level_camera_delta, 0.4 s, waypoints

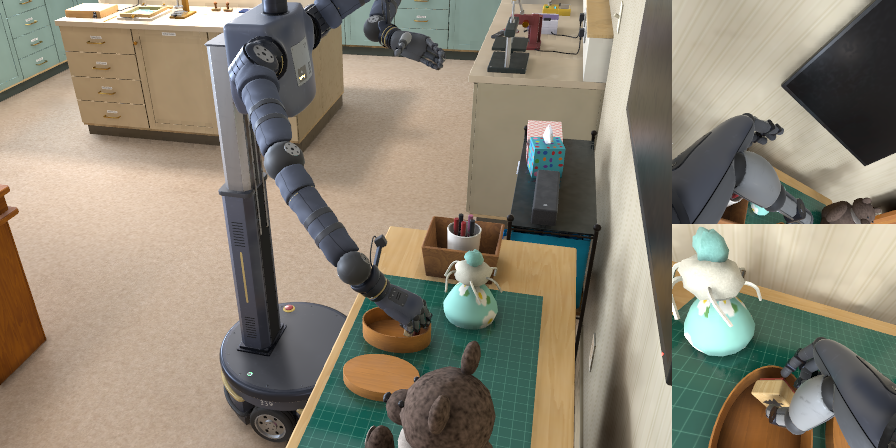R 137 995 1251, 17 93 34, 89 0 -45, 25, tips 15 19 125, 15 75 125, 6 44 74, -10 40 66, -21 39 60. L 197 521 1767, -1 13 -99, -99 -10 0, 96, tips 15 12 123, 21 -106 124, 4 -106 125, -13 -107 122, -28 -104 102. Camera 1909, -2 50 86, 100 4 0

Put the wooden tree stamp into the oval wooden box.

R500500500500500500475t500510500i500491500m500500500r500500500l500500500 L500500500
